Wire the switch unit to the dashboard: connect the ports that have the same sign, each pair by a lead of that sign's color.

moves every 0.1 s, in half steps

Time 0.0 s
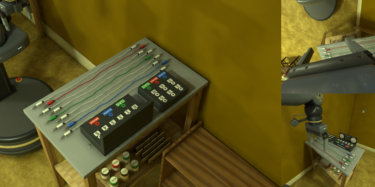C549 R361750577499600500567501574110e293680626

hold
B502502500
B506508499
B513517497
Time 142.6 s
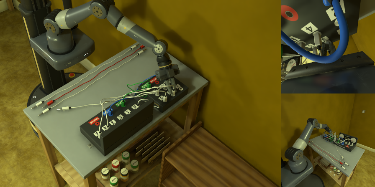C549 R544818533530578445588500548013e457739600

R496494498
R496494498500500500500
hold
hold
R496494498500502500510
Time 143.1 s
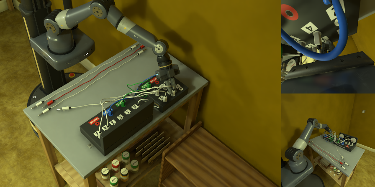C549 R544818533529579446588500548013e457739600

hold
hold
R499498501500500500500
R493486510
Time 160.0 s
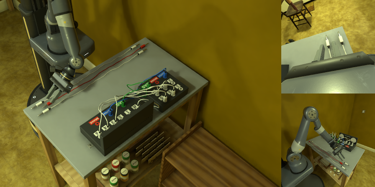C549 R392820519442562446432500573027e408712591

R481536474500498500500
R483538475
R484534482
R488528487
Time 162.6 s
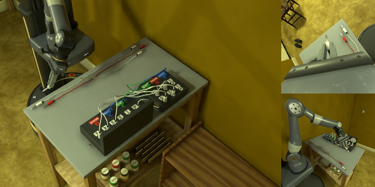C549 R402787515465586463461522589013e397702610

R580458492504522463500
R590468488504524461500
R601480485504526458500
R610488483505528455500
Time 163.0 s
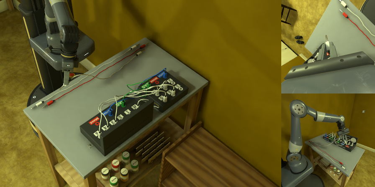C549 R422781513486595470486528595013e400703607

R617494482505528452500
R618496480506528451500
R621496480506530451500
R622494479505530449500
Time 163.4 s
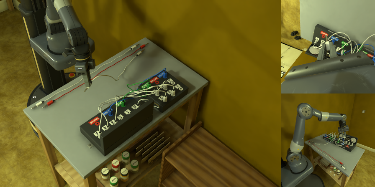C549 R448780508515596474517523596013e405706600

R620494479505530449500
R617496479505530452500
R620496479505530452500
R618496480503528453500
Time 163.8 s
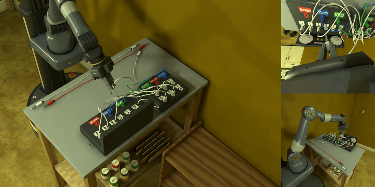C549 R475779504542586471543509590013e410710594

R601508483503522465500
R581524485502514476500
R553548489501508486500
R530568494499504493500
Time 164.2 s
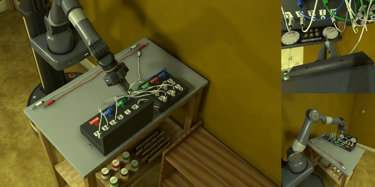C549 R491786501552579468552500585013e417715589

R511584498
R500590500
R497580503
R499556501
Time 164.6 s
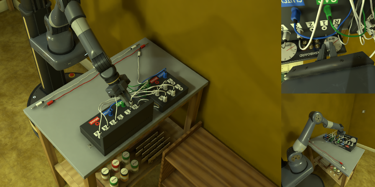C549 R492803501552579468552500585013e420719585

R499538501
R497524500
R496512501
hold
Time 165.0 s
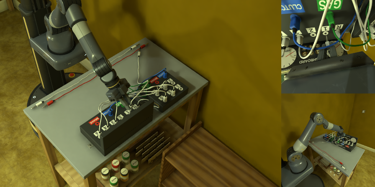C549 R491809501552579468552500585013e421721583

hold
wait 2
R500500500
R501504499
R500508500
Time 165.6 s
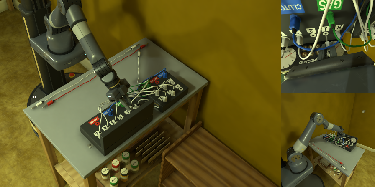C549 R492809500552579468552500585013e422722582

R500510500
R499512501
R499514501
hold
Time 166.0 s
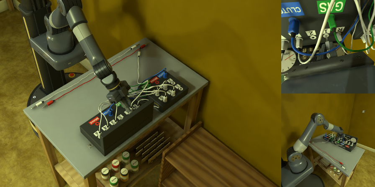C549 R492812500552579468552500585013e422723581

hold
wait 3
R496498501
hold
hold
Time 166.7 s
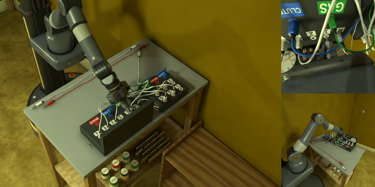C549 R492812500553579468552500585013e422723581

R497508503
R497518503
R497522503
R496526501
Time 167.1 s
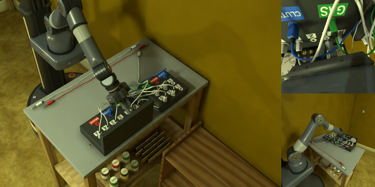C549 R492814500553578467552500585013e423724581

R496530501
R497536503
R499540501
R499540501
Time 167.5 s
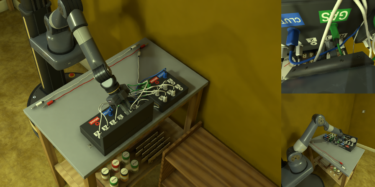C549 R492818500553578467552501585013e423725580

R499534501
R499528501
R499514501
R499500501
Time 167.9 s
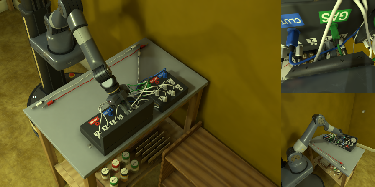C549 R492818500553578467552500585013e423725579

R499494501
R499492501
hold
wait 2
R499498501500500500500
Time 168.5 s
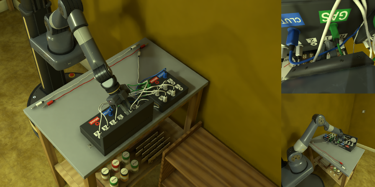C549 R492818500552579467552500585013e423725580

hold
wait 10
R499498501500500500510
hold
hold
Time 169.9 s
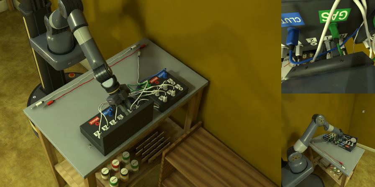C549 R492818500552579467552500585023e423725580

hold
R497496503
R484476509
R470450520501500499504
R462438533503502500500
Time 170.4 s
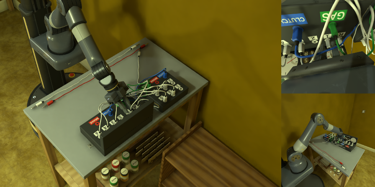C549 R490815502552579468552500585023e421721583

R465440541504502502500
R473450553510506505500
R479458563517510509500
R490466572522512512500
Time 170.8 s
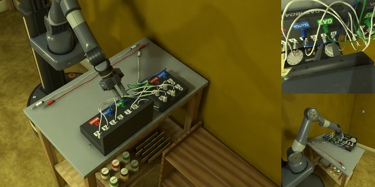C549 R483802513548583471557496582027e415712593

R500478576529516514500
R510490584536520518500
R518496593540522520500
R522498600543524520500
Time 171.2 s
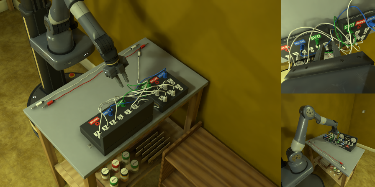C549 R484799529536592485567486573027e417709600

R524500606544526521500
R524502606544526521500
R523502607547526522500
R523502607547526522500
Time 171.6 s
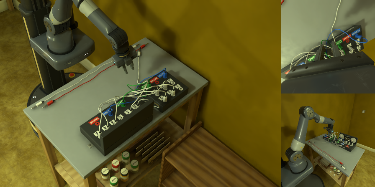C549 R490799554518597514584477549027e423711601

R524502606547524522500
R526502607547524522500
R524502608547526522500
R523502604544526521500
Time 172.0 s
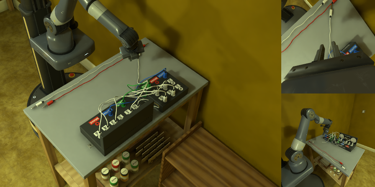C549 R495800577508590543595480524027e430715601

R522504600543524520500
R521514593542524519500
R518522584540522517500
R516534570533520513500
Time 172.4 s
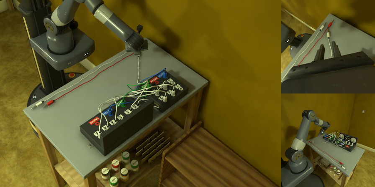C549 R500803597505574567600491502027e436719601

R512548560528518512500
R507558546521512511500
R504566534514508506500
R502556520508504503500
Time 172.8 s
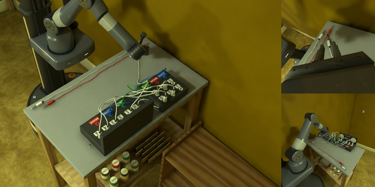C549 R502815608507562578600500491027e443725599

R500534511503502500500
R498518504
hold
hold
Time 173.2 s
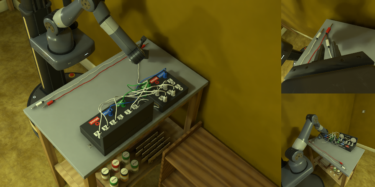C549 R502820609508561579600500490027e445727598

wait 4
R499500499
hold
hold
hold
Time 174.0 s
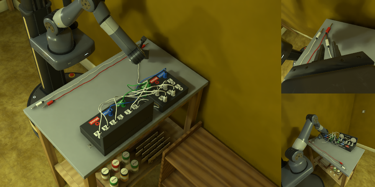C549 R502820609508562578600500490027e445727598

R495512515
R492524529
R493532534
R496532528
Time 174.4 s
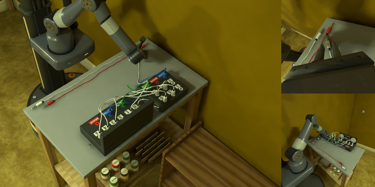C549 R502826615508561579600500490027e447728599

R498530524
R498526518
R500520511
R498514507
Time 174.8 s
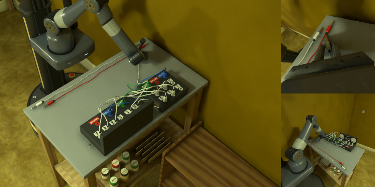C549 R502831618508561578600500490027e449730600

hold
hold
R499500501500500500473
hold
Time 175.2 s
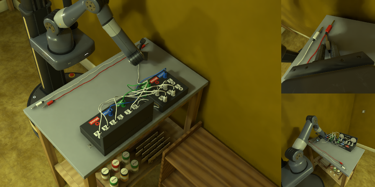C549 R502832618507561579600500490019e450731600

hold
hold
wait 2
R497466494
R498432489496498498500
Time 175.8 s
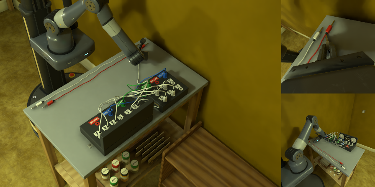C549 R502829618508561579600500490013e449730600

R498410483487496498500
R498404480479494495500
R504408475471492492500
R510416469465490492500
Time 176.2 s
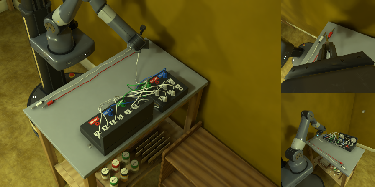C549 R502810613507572569600495495013e438718607

R516426464463488493500
R521438458466490493500
R529450452468490495500
R533458447466490493500
